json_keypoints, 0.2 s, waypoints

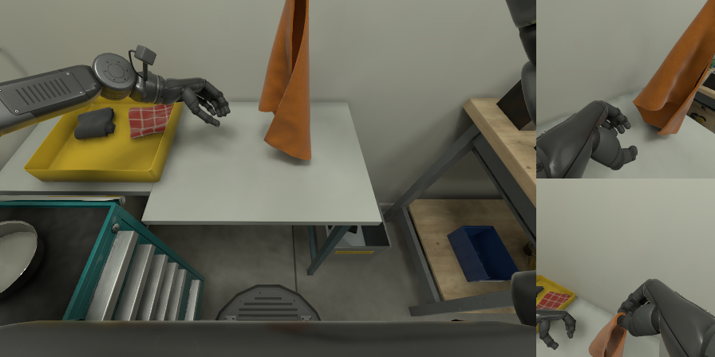R 542 -50 409, 9 43 -90, 99 9 14, 0, tips 15 40 125, 21 54 126, 4 51 126, -12 47 122, -27 49 110. L 519 122 146, -27 -66 -70, -93 37 0, 30, tips 15 -24 124, 21 -70 126, 4 -69 125, -12 -70 121, -28 -71 110. Base. Head 0 55. Camera 73 1 529, 56 0 -83, 0 -100 0
{"right": {"points": [531.4, -101.6, 517.0, 532.1, -50.9, 407.8, 551.8, -49.1, 410.6], "thumb": [14.9, 39.6, 125.0], "index": [20.9, 53.5, 126.4], "middle": [4.1, 51.4, 126.2], "ring": [-12.5, 47.1, 121.8], "little": [-27.1, 49.1, 109.5]}, "left": {"points": [550.3, 200.7, 230.6, 495.2, 131.0, 146.2, 541.8, 112.2, 146.2], "thumb": [15.2, -24.1, 124.5], "index": [21.0, -69.7, 125.6], "middle": [4.1, -69.2, 125.4], "ring": [-12.5, -70.0, 121.4], "little": [-27.8, -71.3, 109.6]}, "base": [0.0, 0.0, 0.000], "head": [0.001, 0.960]}

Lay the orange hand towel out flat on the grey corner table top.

{"right": {"points": [537.1, -101.5, 524.6, 546.2, -51.5, 415.4, 565.9, -53.1, 418.2], "thumb": [15.2, 49.2, 122.0], "index": [20.9, 44.6, 123.4], "middle": [4.3, 46.3, 123.7], "little": [-27.0, 49.1, 109.5]}, "left": {"points": [553.6, 193.5, 220.8, 499.6, 122.7, 136.5, 546.6, 104.8, 136.5], "index": [20.7, -69.4, 126.1], "middle": [4.4, -69.4, 125.4], "ring": [-12.5, -69.4, 121.4], "little": [-27.3, -71.2, 109.5]}, "base": [0.2, -0.1, 0.000]}
